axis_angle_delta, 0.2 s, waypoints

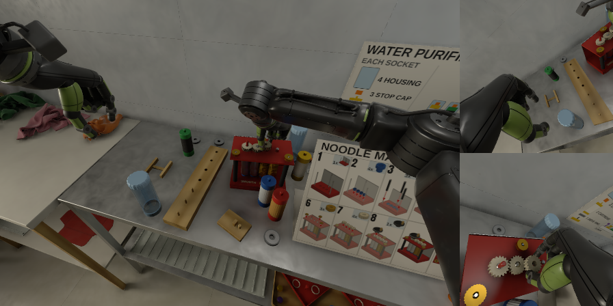R 571 -100 1004, 0 0 -100, 77 -64 0, 13, tips 15 28 124, 15 67 125, 6 45 62, -10 43 56, -22 41 51. L 422 261 1178, 1 -1 -100, -98 17 -1, 26, tips 15 -19 124, 15 -75 126, 6 -44 74, -10 -40 66, -21 -39 60. Base. Head 1 43. Camera 106 4 1402, 73 1 -69, 2 -100 0

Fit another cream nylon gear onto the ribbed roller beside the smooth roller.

right position: 0.3 -0.8 0.4; gripper: 0.0; thumb: 0.1 1.7 -0.5; index: 0.3 -1.7 -0.5; middle: 0.0 0.0 0.0; ring: 0.0 0.0 0.0; little: 0.1 0.0 0.0
left position: 0.0 0.0 0.0; rotation: 0.92 -0.40 -0.04 0.1; gripper: 2.6; thumb: 0.0 0.0 0.0; index: 0.0 0.0 0.0; middle: 0.0 0.0 0.0; ring: 0.0 0.0 0.0; little: 0.0 0.0 -0.1
base: 0.0 0.0 0.0
